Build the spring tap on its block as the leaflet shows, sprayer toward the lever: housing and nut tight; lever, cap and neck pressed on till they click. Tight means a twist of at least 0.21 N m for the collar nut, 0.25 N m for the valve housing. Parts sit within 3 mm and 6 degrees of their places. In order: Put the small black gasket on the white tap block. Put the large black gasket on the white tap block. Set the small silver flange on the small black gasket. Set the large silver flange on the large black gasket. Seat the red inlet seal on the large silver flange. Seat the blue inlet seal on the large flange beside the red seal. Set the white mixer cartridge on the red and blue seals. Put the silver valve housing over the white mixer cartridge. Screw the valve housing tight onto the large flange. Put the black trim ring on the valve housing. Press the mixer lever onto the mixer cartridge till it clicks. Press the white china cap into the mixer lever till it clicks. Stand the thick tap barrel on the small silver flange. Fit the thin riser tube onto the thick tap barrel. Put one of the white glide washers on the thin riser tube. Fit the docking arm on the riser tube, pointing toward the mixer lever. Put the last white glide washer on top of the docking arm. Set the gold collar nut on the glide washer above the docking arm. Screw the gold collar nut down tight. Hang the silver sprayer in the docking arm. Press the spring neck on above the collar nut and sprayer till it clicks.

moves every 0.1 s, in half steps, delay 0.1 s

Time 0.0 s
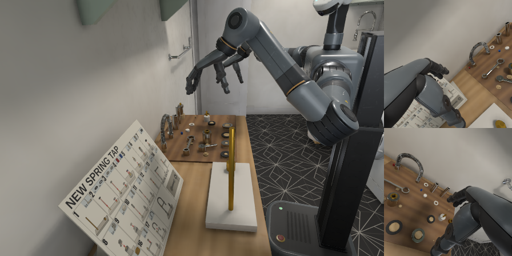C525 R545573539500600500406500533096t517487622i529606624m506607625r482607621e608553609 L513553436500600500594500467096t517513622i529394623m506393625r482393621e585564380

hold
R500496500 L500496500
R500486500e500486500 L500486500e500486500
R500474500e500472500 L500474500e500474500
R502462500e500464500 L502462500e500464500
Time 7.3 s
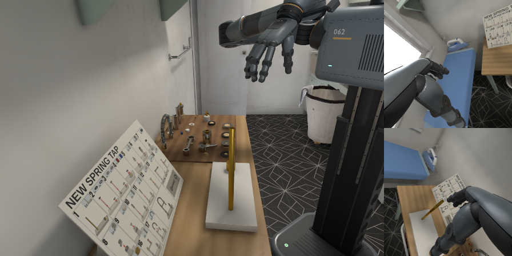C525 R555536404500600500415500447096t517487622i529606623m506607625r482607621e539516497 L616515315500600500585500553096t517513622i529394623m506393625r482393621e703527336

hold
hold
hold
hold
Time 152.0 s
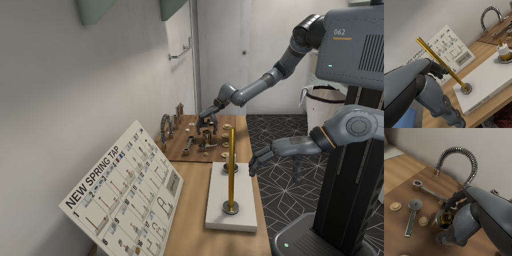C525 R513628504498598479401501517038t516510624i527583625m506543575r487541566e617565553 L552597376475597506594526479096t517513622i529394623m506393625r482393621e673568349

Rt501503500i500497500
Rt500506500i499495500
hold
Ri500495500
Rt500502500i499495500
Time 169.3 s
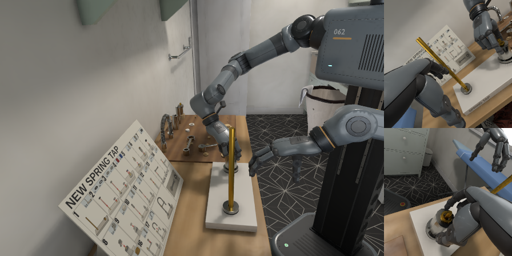C525 R531618435516598511556500417037t516510624i527582625m506544575r487540566e554550521 L551597376475597506594525479096t517513622i529394623m506393625r482393621e673568349

hold
Rt500504500i500495500
Rt500503500i500494500
Rt500503500i500494500
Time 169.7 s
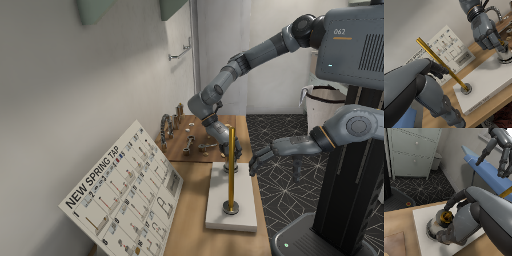C525 R531618436517598512559500419030t517515624i526577626m506544575r487540566e553550520 L552597376475597505594526479096t517513622i529394623m506393625r482393621e673568349

Rt500504500i500499500
R500500500t500504500i500499499
Rt500499500i500497499
Rt501511498i499484497m500500499r500500499
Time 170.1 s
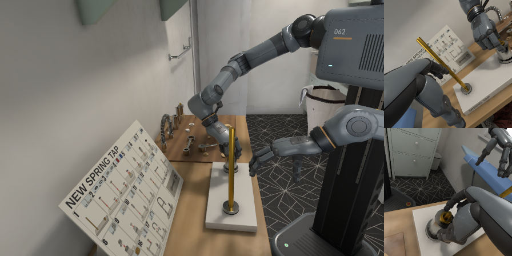C525 R531618435517598512559500419027t517517624i526576625m506544575r487540566e553550520 L552597376475597506594526479096t517513622i529394623m506393625r482393621e673568349

Rt502523495i498473493m500500497r500500497
Rt502531492i497467489
R498500502500504500500m500500497r500500497
R496500503500520500500t503531491i497468488m500500497r500500497
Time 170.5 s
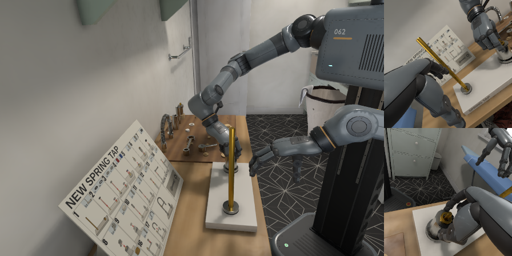C525 R531618435517598512558500418024t515519623i526573625m506544572r487540563e553550520 L552597376475597506594526479096t517513622i529394623m506393625r482393621e673568349

R496500503500540502500t505531491m500500497
R495500505500564502500m500500497r500500497
R495502505498582500500
R495502507498588500500t508530492m500500497r500500497
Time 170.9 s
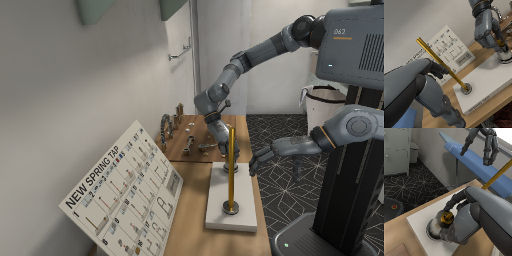C525 R531618436520598504516501401023t513520623i526573625m506544568r487540560e559549532 L552597376475597506594526479096t517513622i529394623m506393625r482393621e673568349

R495502507500588502500
R497502507500588500500
R501502506498586500500m500500497r500501499e564540539
R503502506498584502500
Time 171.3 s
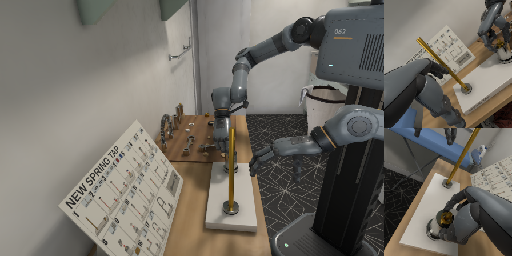C525 R531618437518598492452502412023t514519623i526573625m506544566r487540558e570551543 L552597376475597506594526479096t517513622i529394623m506393625r482393621e673568349

R503502506498588502500
R505502505498590502500t508530491m500501499r500501499
R505502505498590502500
R505502503500590500500
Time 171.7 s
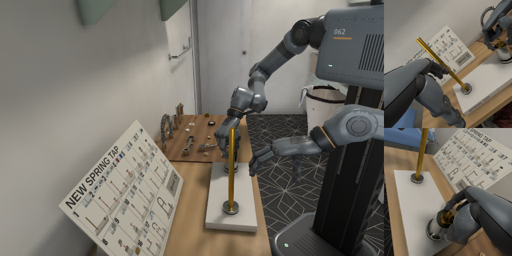C525 R532618437508598482408500460024t515519623i526573625m506545563r487542557e588571539 L552597376475597506594526479096t517513622i529394623m506393625r482393621e673568349

R505502503500590500500
R506502501500590502500e545562416
R506502501500590502500
R506502499500590502500
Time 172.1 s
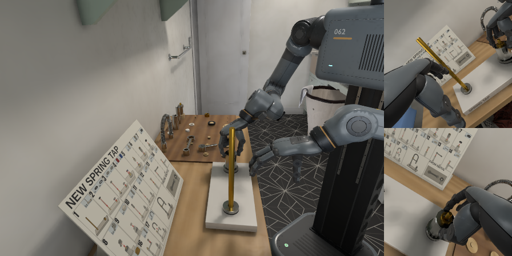C525 R533618437495598480404500527024t515519623i526573625m506545563r487542557e599585521 L552597376475597506594526479096t517513622i529394623m506393625r482393621e673568349

R506502497502586500500e516532395
R506500497502570500500
R504500497502552500500
R504500499500528500500t508531491r500501499
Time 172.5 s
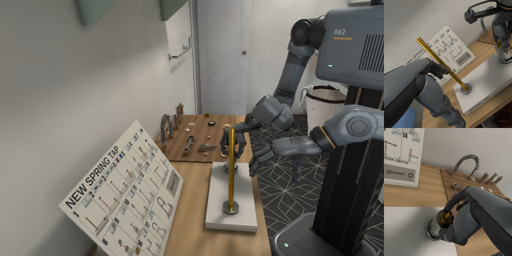C525 R533617436486598486430500572024t515519623i526572625m506545563r487542557e602589502 L552597376475597506594526479096t517513622i529394623m506393625r482393621e673568349

R502500500
hold
hold
Rt506524495i498475493
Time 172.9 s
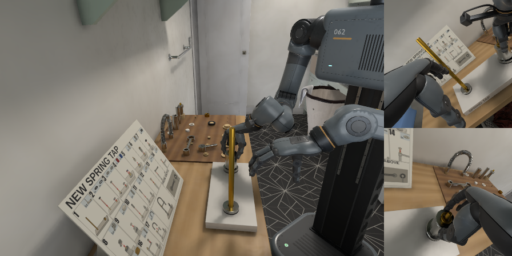C525 R533617436485598486433500574025t516518623i526573625m506545563r486543556e602590500 L552597376475597506594526479096t517513622i529394623m506393625r482393621e673568349

Rt502508499i499491498
Rt500499500i500501500
Rt500499500i500501500
Rt500498500i500501500
Rt500498500i500501500
Rt500494500i500505500m500500502r500499502
Rt501493500i501509500m500499505r500499505
Rt501495500i500507500m500500506r500500506
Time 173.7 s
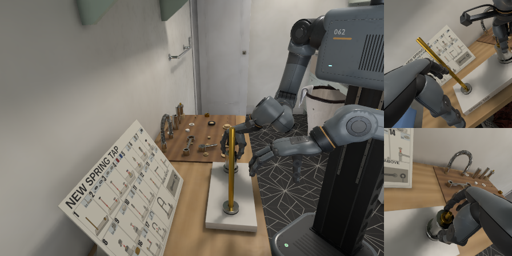C525 R533617436485598486433500574032t515514623i526578625m506545564r487542557e602590500 L552597376475597506594526479096t517513622i529394623m506393625r482393621e673568349

Ri500503500m500500506r500499505
R500500500500496500500t501500500m500500506r500499505
R498500502500478500500i500499500m500499505r500499504
R497500505502458500500m500499504r500499504
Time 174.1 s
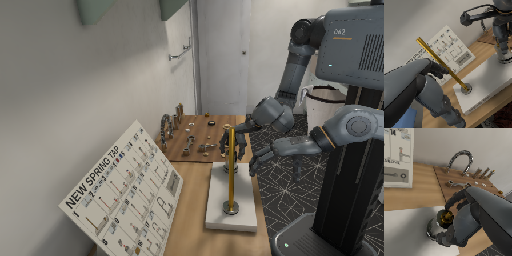C525 R533617436486598486430500572037t516510623i527583625m506544572r487541564e602589503 L552597376475597506594526479096t517513622i529394623m506393625r482393621e673568349

R495500505500432500500e486482586
R494500503500410500500
R494500503500402500500e471454615
R492498502498400500500
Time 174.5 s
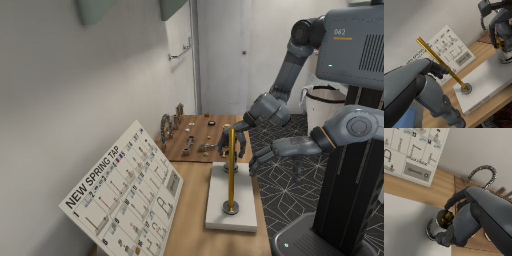C525 R533618437495598482403500524037t517510623i527582625m506544575r487540567e598583524 L552597376475597506594526479096t517513622i529394623m506393625r482393621e673568349

R492498500498400500500e449428597
R493498497500402498500e432416580
R493498495500402498500
R495496493498402498500
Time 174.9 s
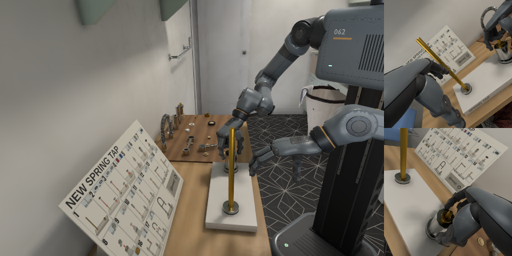C525 R532619437510598484413501451037t517510623i527582625m506544575r487540567e583566541 L552597376475597506594526479096t517513622i529394623m506393625r482393621e673568349

R495496495498406498500
R491496498500412498500
R491498498500414498500
R495496495500416498500e445472456
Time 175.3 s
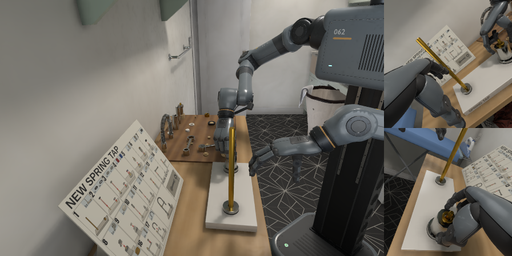C525 R531619437518598495466502406037t517510623i527582625m506544575r487540567e564546540 L552597376475597505594526479096t517513622i529394623m506393625r482393621e673568349

R498494492500412498500
R502496489500406498500
R502496489498410498500
R502496491500428498500
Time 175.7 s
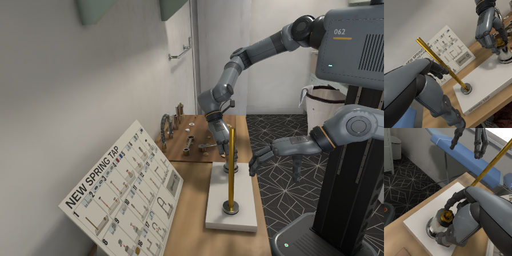C525 R531618436518598507532501405037t517510623i527582625m506544575r487540567e555548526 L552597376475597505594526479096t517513622i529394623m506393625r482393621e673568349

R503498495502454498500t500505500i500496500
R502498498502478498500
R500498500500494500500i500496500
Rt500503500i500495500
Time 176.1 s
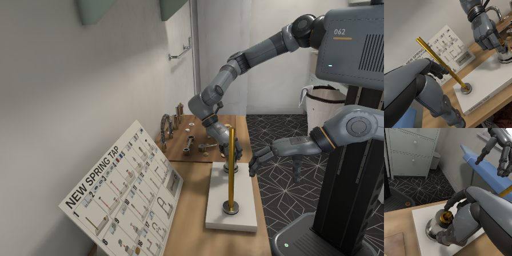C525 R531618435516598512559500419031t517514623i526579625m506544575r487540567e553549520 L552597376475597506594526479096t517513622i529394623m506393625r482393621e673568349

Rt500503500i500495500
Rt500503500i500494499
Rt500504500i500499499
Rt500504500
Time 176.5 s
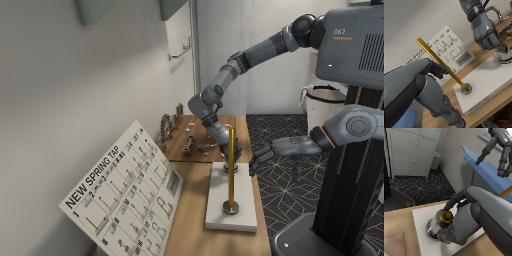C525 R531618435516598512558500419026t517517623i526575625m506544575r487540567e553549520 L552597376475597506594526479096t517513622i529394623m506393625r482393621e673568349

Rt500503500i500495500
Rt501514498i499483497m500500498r500500498
Rt502525494i498472492m500500497r500500497
Rt503530491i498469489
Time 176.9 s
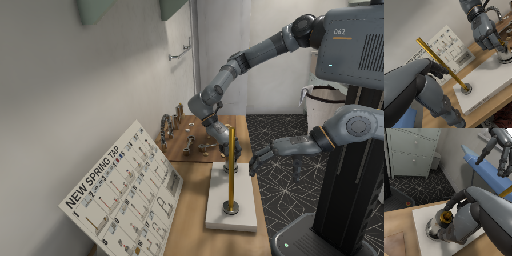C525 R531618435516598512558500419023t517519623i526574625m506544573r487540565e553549520 L552597376475597506594526479096t517513622i529394623m506393625r482393621e673568349

R500500502500508500500t503531491i497469489m500500497r500500497
R498500502500526500500m500500497r500500497
R496500503500548500500t505530491m500500497
R497500505500570500500t507530491m500500497r500500497
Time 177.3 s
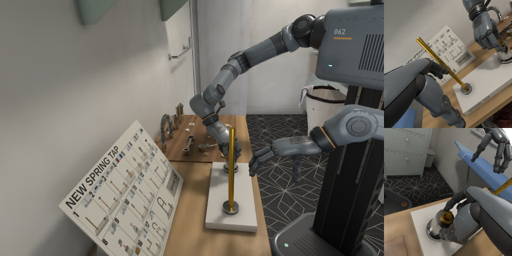C525 R531618436518598509541501409022t514520623i526573625m506544570r487540562e555548525 L552597376475597506594526479096t517513622i529394623m506393625r482393621e673568349

R495502507500584500500
R497502507498586502500m500500497r500500497
R499502506498586502500e544496559
R501502506498586500500m500500497r500501498e560530548
